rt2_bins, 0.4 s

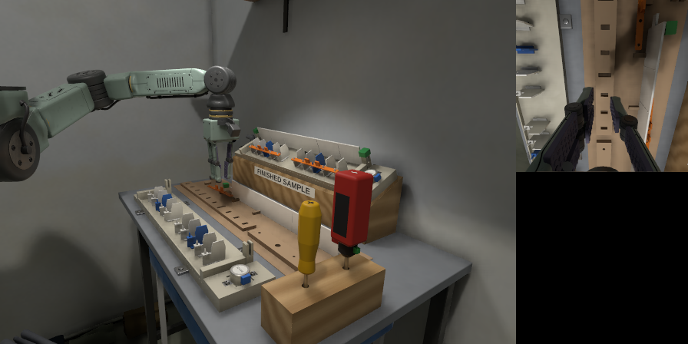R 697 20 117, -1 0 -100, 100 -8 -1, 22. Base. Camera 276 -690 339, 59 76 -26, 79 -61 1

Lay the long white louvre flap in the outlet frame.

0 168 63 126 128 128 128 209 128 128 128
